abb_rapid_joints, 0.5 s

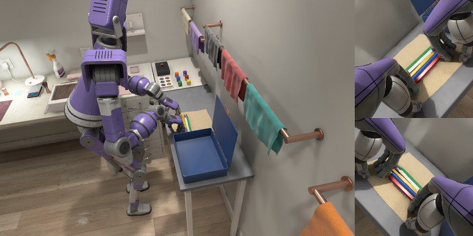R joints 16 29 -44 119 -7 -64 39, 332 -69 737, 0 0 -100, 96 26 0, 15, tips 15 32 125, 21 62 126, 4 62 125, -12 62 122. L joints 13 23 -40 118 -9 -64 34, 333 55 737, 0 0 -100, -97 25 0, 16, tips 15 -31 124, 21 -63 125, 4 -62 125, -12 -63 122. Torso joints 459. Base. Camera 232 -1137 1757, 8 75 -65, 99 -16 -6
T_ROB_R: MoveAbsJ [15.9,29.0,-43.5,119.4,-6.8,-63.8,39.2], vmax, fine, tool0;
T_ROB_R: g_MoveTo 15.4;
T_ROB_R: Set_thumb [15.1,31.6,124.9];
T_ROB_R: Set_index [21.4,61.7,125.6];
T_ROB_R: Set_middle [4.3,62.4,125.3];
T_ROB_R: Set_ring [-12.5,62.3,121.7];
T_ROB_L: MoveAbsJ [13.2,23.1,-40.0,118.4,-8.6,-64.4,34.2], vmax, fine, tool0;
T_ROB_L: g_MoveTo 16.4;
T_ROB_L: Set_thumb [14.9,-30.9,124.1];
T_ROB_L: Set_index [20.8,-62.7,125.4];
T_ROB_L: Set_middle [4.4,-62.1,125.4];
T_ROB_L: Set_ring [-12.2,-63.1,121.7];
Set_torso [459.2];
Set_base [0.0,0.0,0.0];

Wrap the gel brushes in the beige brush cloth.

T_ROB_R: MoveAbsJ [17.1,28.6,-43.3,118.5,-5.8,-63.8,38.6], vmax, fine, tool0;
T_ROB_R: g_MoveTo 40.6;
T_ROB_R: Set_thumb [15.1,19.6,124.9];
T_ROB_R: Set_index [21.4,73.7,125.6];
T_ROB_R: Set_middle [4.3,77.1,125.2];
T_ROB_R: Set_ring [-12.5,74.4,121.7];
T_ROB_L: MoveAbsJ [14.5,22.8,-39.6,117.3,-7.5,-64.4,33.7], vmax, fine, tool0;
T_ROB_L: g_MoveTo 38.9;
T_ROB_L: Set_thumb [14.9,-19.9,124.1];
T_ROB_L: Set_index [20.8,-73.7,125.4];
T_ROB_L: Set_middle [4.4,-74.1,125.4];
T_ROB_L: Set_ring [-12.2,-74.1,121.7];
Set_base [0.0,-0.1,0.0];
